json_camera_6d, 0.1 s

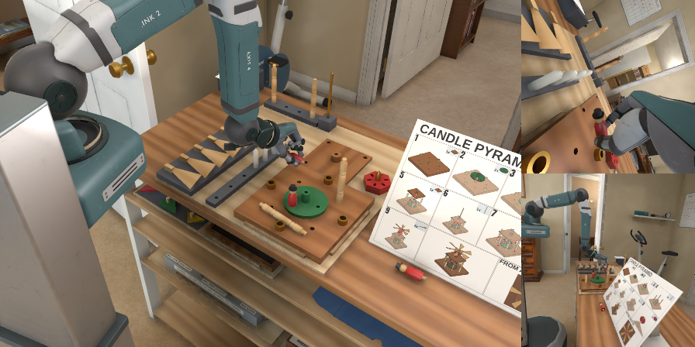R 94 -42 1237, 47 68 56, 44 -73 52, 8, tips 15 30 124, 16 62 126, 7 43 67. Base. Camera 843, -1 -78 -63
{"arm": {"position": [0.094, -0.042, 1.237], "rotation": [-0.766, -0.002, 0.642, 0.438, -0.734, 0.520], "gripper": 0.008, "thumb": [0.015, 0.030, 0.124], "index": [0.016, 0.062, 0.126], "middle": [0.007, 0.043, 0.067]}, "base": [0.000, 0.000, 0.000]}

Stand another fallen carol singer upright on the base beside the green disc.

{"arm": {"position": [0.095, -0.042, 1.233], "rotation": [-0.734, -0.178, 0.656, 0.554, -0.715, 0.426], "gripper": 0.000, "thumb": [0.016, 0.035, 0.123], "index": [0.016, 0.057, 0.125], "middle": [0.007, 0.044, 0.067]}, "base": [0.000, 0.000, 0.000]}
